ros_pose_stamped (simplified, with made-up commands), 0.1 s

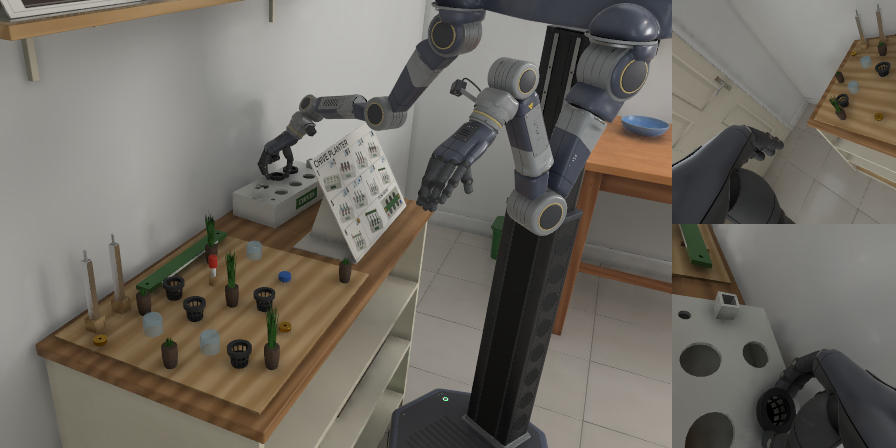R 277 -708 90, 0 0 -100, 93 -36 0, 43, tips 15 16 124, 24 74 125, 6 74 125, -10 43 56, -22 42 51. L 429 145 384, 0 0 -100, -100 0 0, 96, tips 15 12 123, 21 -106 124, 4 -106 125, -13 -107 122, -28 -104 102. Base. Camera 1225 860 835, -54 -71 -45, -81 58 5
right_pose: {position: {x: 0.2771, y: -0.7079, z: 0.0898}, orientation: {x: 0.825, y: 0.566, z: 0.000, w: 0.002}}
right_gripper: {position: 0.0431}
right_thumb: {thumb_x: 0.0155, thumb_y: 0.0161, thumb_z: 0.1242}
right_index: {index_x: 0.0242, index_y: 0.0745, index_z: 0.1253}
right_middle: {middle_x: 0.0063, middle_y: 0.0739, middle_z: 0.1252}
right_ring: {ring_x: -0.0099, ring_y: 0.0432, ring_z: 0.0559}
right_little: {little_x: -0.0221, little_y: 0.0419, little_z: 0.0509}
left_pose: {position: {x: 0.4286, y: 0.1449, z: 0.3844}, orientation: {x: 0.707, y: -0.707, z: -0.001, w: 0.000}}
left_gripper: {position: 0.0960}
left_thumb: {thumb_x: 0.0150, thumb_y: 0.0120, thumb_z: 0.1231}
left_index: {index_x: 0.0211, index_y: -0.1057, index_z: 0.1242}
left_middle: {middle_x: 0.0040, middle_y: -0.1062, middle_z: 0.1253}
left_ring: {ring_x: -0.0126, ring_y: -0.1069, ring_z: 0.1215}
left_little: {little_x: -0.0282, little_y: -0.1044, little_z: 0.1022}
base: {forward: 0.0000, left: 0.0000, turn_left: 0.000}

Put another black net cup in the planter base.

right_pose: {position: {x: 0.2772, y: -0.7070, z: 0.0906}, orientation: {x: 0.825, y: 0.566, z: 0.001, w: 0.002}}
right_gripper: {position: 0.0286}
right_thumb: {thumb_x: 0.0155, thumb_y: 0.0211, thumb_z: 0.1242}
right_index: {index_x: 0.0242, index_y: 0.0725, index_z: 0.1253}
right_middle: {middle_x: 0.0063, middle_y: 0.0719, middle_z: 0.1252}
right_ring: {ring_x: -0.0102, ring_y: 0.0426, ring_z: 0.0558}
right_little: {little_x: -0.0218, little_y: 0.0420, little_z: 0.0509}
left_pose: {position: {x: 0.4286, y: 0.1448, z: 0.3845}, orientation: {x: 0.707, y: -0.707, z: -0.001, w: 0.001}}
base: {forward: -0.0002, left: -0.0001, turn_left: 0.000}
